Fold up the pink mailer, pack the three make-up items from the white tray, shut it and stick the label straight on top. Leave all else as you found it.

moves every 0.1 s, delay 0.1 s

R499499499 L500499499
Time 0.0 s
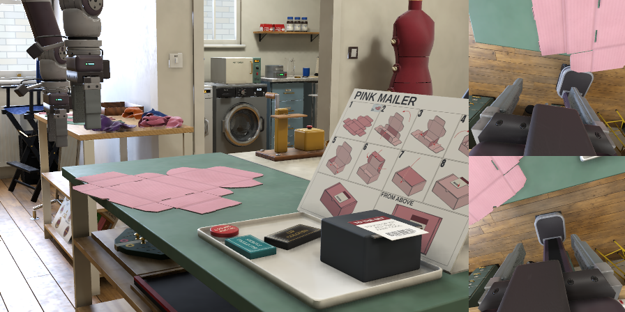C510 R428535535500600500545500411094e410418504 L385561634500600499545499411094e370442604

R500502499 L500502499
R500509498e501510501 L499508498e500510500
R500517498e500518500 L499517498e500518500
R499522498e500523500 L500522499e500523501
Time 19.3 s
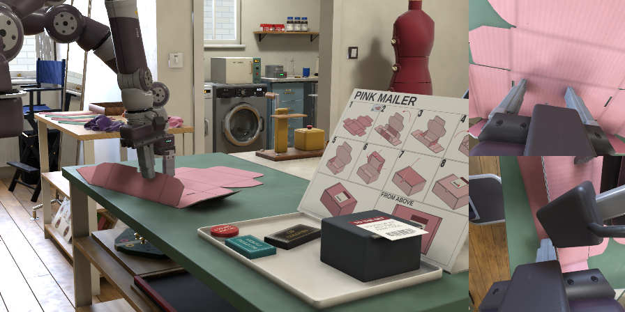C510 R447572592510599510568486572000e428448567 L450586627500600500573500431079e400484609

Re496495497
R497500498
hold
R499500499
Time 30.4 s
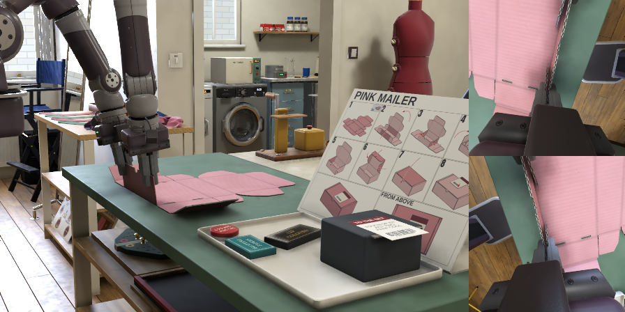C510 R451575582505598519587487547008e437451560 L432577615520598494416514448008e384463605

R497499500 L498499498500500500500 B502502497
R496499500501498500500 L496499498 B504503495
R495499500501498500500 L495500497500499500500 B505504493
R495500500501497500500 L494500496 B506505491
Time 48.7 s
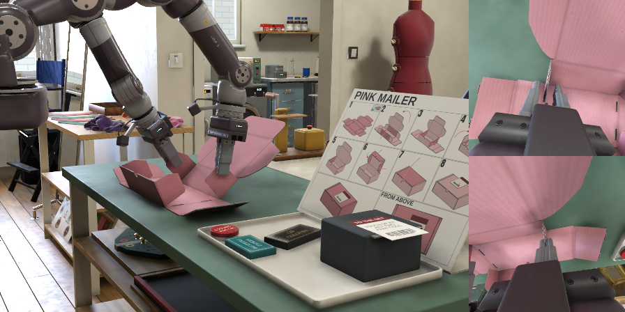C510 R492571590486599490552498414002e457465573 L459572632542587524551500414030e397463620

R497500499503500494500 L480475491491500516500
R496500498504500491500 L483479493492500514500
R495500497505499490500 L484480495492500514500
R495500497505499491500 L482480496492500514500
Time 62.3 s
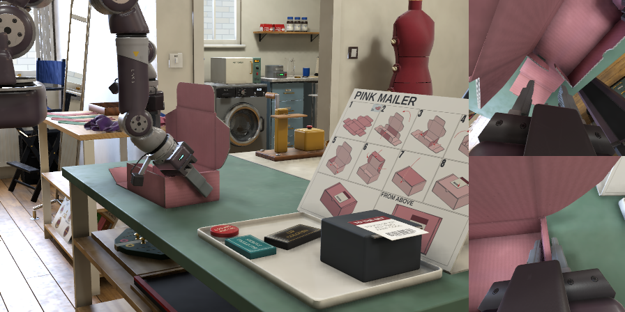C510 R483581584563573526555482418020e438470564 L442558630501600499464500407050e410439628

L483494518500454501500
L483498519500456499460
L486503522500469489460
L488508527503482479465
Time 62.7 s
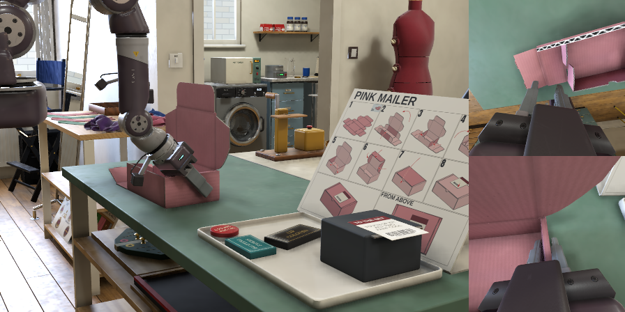C510 R483581584563573526555482418020e438470564 L435558638507600500523499403010e406435634

L489510529506487475500
L489509529506489474500
L489508530508489474500
L488508530510489474500
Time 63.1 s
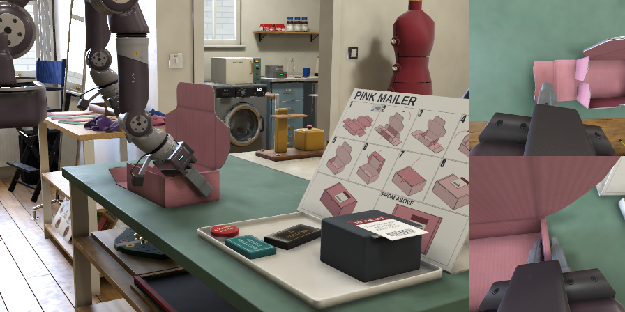C510 R483581584563573526555482418020e438470564 L430562651542590513540495409000e406441644

L487508530511489475500
L488509529510490477500
L497520523499493484500
L506532515488497492500
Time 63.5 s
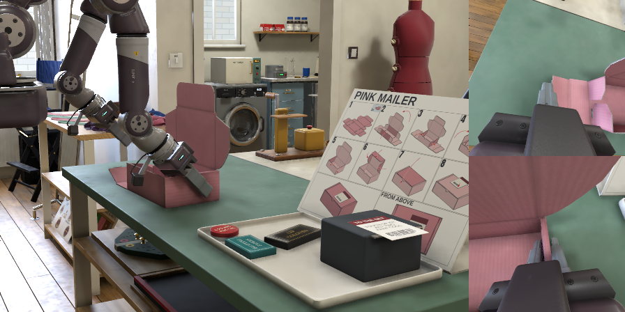C510 R483581584563573526555482418020e438470564 L427567663564571528551487415000e409461658

L510534508484500496500
L510530501485501498500
L508522496488501499500
L507516493491501499500
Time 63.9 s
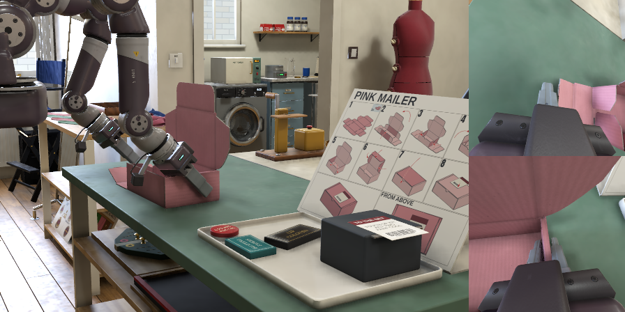C510 R483581584563573526555482418020e438470564 L431580664567573513550467420000e406471669

L505508494495501499500
L502502497
hold
hold
hold
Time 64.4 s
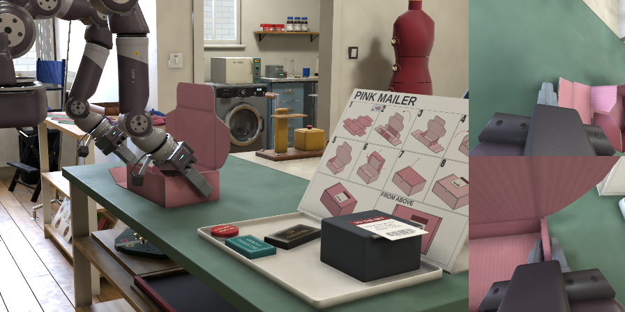C510 R483581584563573526555482418020e438470564 L432582663568573509550463421000e407474670

hold
hold
L501500499
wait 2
L500500500
hold
L502501497
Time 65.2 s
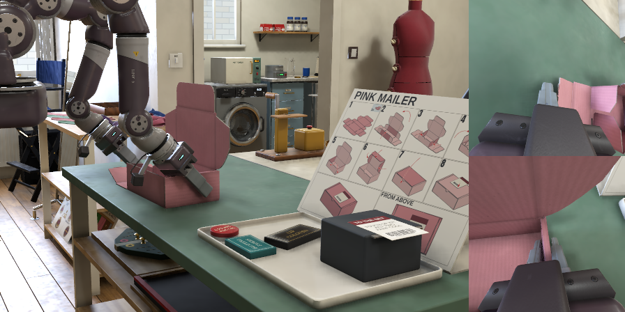C510 R483581584563573526555482418020e438470564 L432583663568573509550463421000e407474669

L506502491499500499500
L508499489497500498500
L506493491496500497500
L504488492494500496500
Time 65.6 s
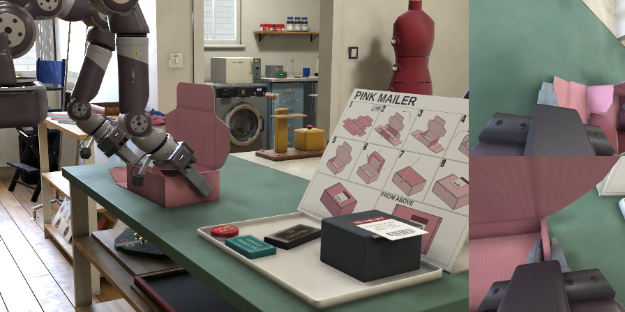C510 R483581584563573526555482418020e438470564 L435582660570571507549459423000e409474667

L505487491492500495500
L507485490490501494500
L508483488489501493500
L507488486490500494510
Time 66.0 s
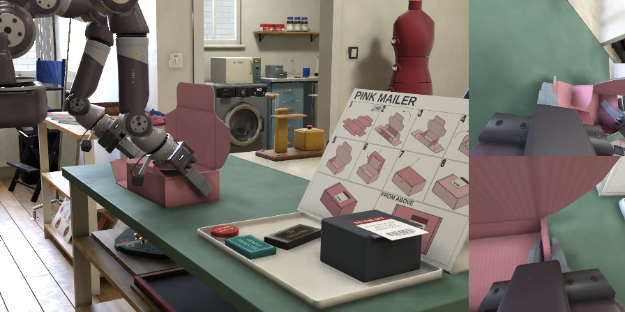C510 R483581584563573526555482418020e438470564 L438575655576565497545445430000e407471668

L505497484493500495500
L503500486495501496516
L503498489494501496500
L504494491493501496518
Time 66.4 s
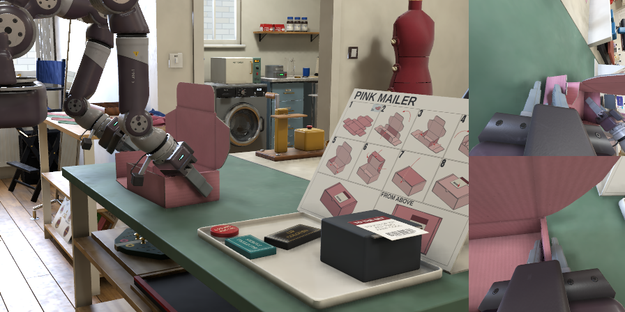C510 R483581584563573526555482418020e438470564 L439574650580560491541436436025e408473667

L505491490494501496500
L508489487496500497517
L510488483498500498500
L511491482498501498510
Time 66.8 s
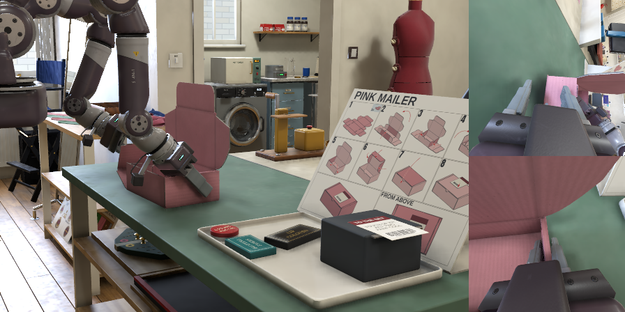C510 R483581584563573526555482418020e438470564 L442570645582556487538430440060e411471663

L512496481
L514497479500500500487
L516494475502500501500
L516493474505501503483
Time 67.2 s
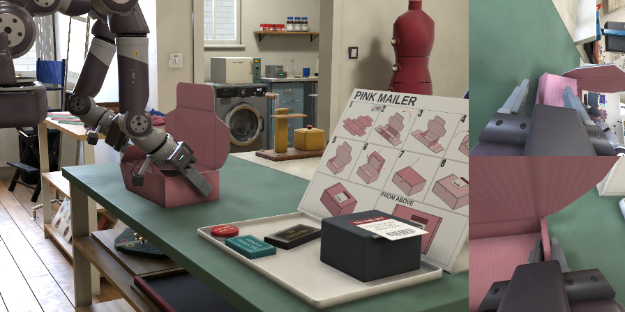C510 R483581584563573526555482418020e438470564 L448568636582555487538429440057e416469650

L514496478510501507500
L511499482514500509500
L510501484516500511500
L508504487517500512496
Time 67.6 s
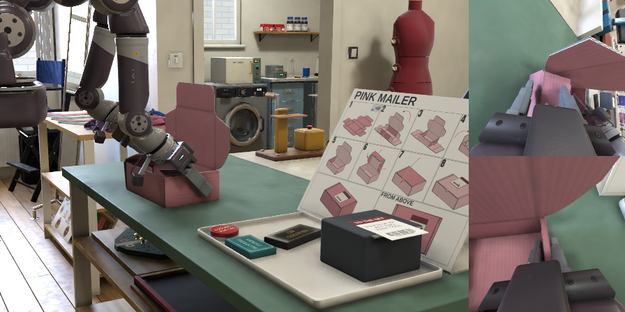C510 R483581584563573526555482418020e438470564 L453567628575566498545447428053e419460630

L505507491518500512500
L503510495517500511496
L501511497515500511500
L501512499514499510493
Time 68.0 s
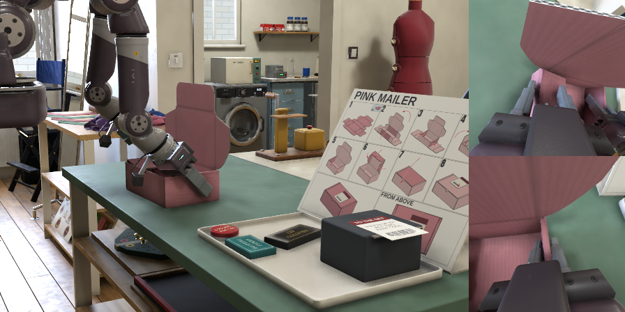C510 R483581584563573526555482418020e438470564 L455570625564575516551474418046e419457616

L500513500513500509500
L500513500511500508490
L498513503510500508500
L500512503509501506500
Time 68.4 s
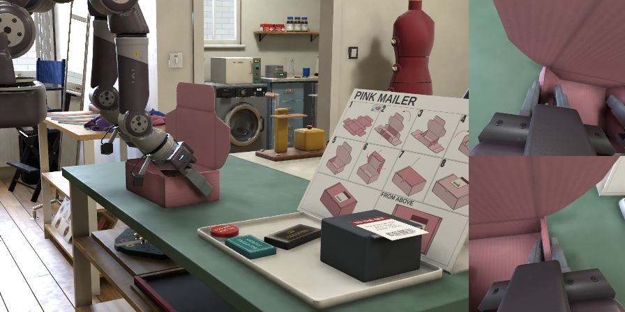C510 R483581584563573526555482418020e438470564 L454574627554578531554496416030e420460609

L500511504509501503500
L500509505509500501497
L499509506508500501500
L500511506508500502500
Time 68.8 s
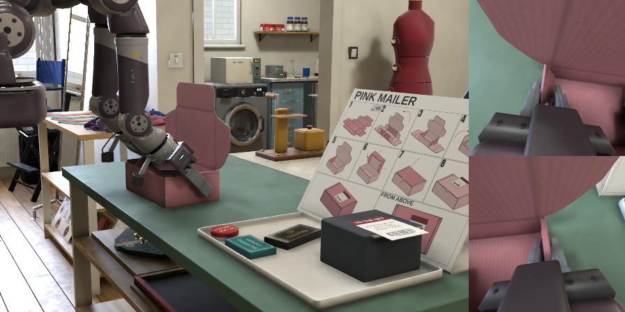C510 R483581584563573526555482418020e438470564 L454577628553575540553508416028e421465605

L500511507509500503500
L499509506508500502500
L499506505
L499505504501500501490
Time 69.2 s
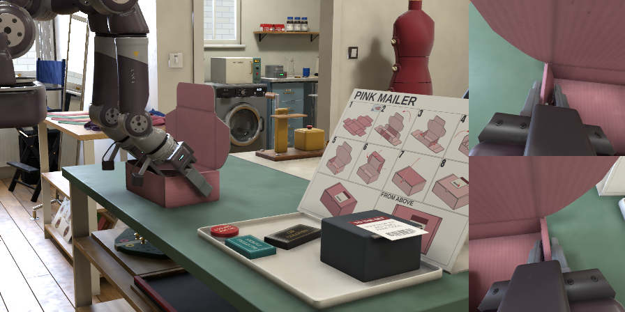C510 R483581584563573526555482418020e438470564 L454579629552572547553516417028e421469603

L499506503501500501490
L499506503501500501490
L500506502501500501490
L500506502502500501490
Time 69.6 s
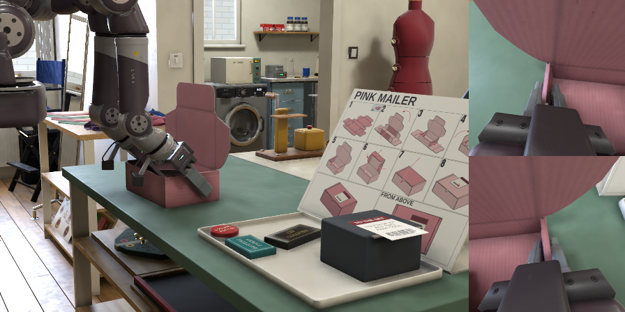C510 R483581584563573526555482418020e438470564 L453579629552572546553515417020e421468603

L501506501503500501490
hold
hold
hold
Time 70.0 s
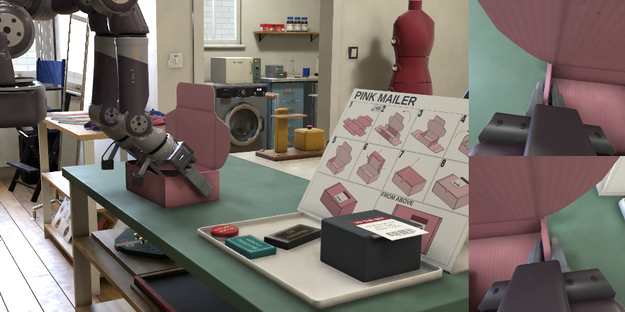C510 R483581584563573526555482418020e438470564 L453580630552573545553514416017e422468604

hold
hold
hold
hold
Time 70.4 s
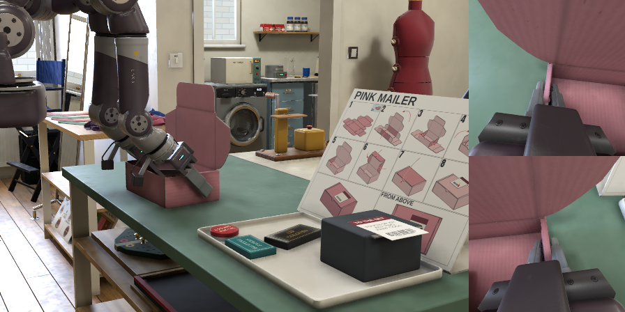C510 R483581584563573526555482418020e438470564 L453580630552573545553514416017e422468604

hold
hold
hold
hold
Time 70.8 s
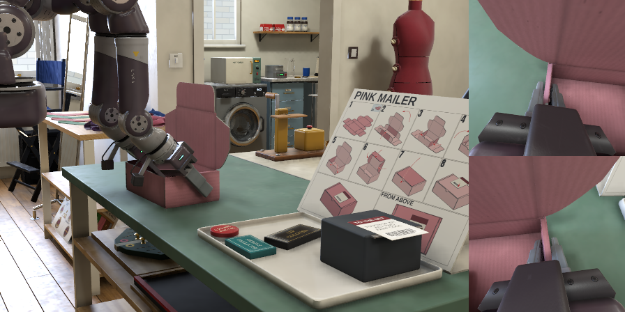C510 R483581584563573526555482418021e438470564 L453580630552573545553514416016e422468604

L501505501504500501509
hold
L501506502
L501509502502500500509
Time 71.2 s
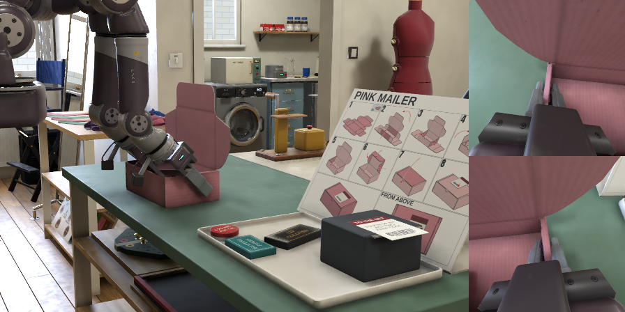C510 R483581584563573526555482418021e438470564 L453580630551572546553516416018e422469604

L501510502
L501511502
L501510502502500500509
L501510502503500500510
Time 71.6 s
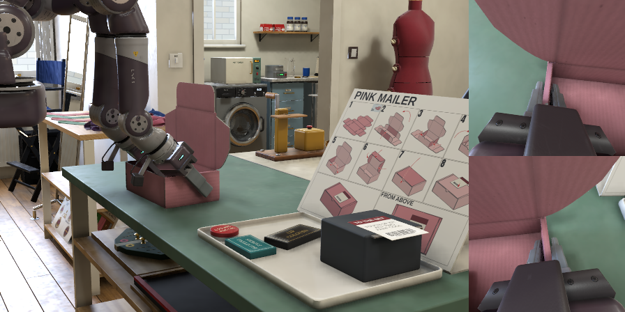C510 R483581584563573526555482418020e438470564 L453581630550573546553516417019e422469604

L502508501503501499507
L502507501
L502506501502500497500
hold
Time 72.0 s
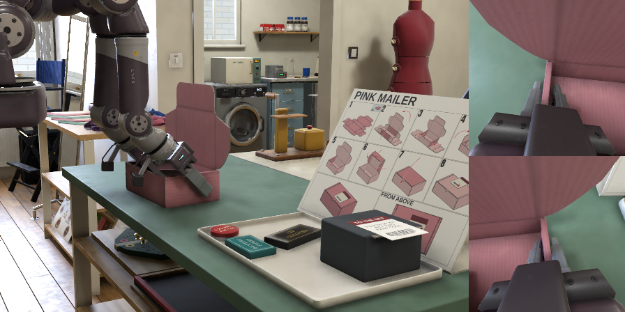C510 R483581584563573526555482418020e438470564 L453581629550574545552516416026e422469604

hold
R501500502501500497516 L502502501503499498510
R500496502 L503498500
R499493502502501497500 L503494500
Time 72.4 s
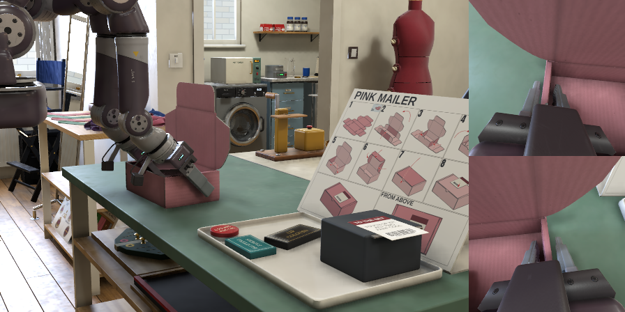C510 R483580584563573526555482418036e438469564 L454581629550574546552517416036e422469603

R498490502 L502491500501500497500
R497484500502502502500 L499489499494501497500
R494479497502502508500 L497488498487502497500
R494477496502502510500 L496489497484503497500
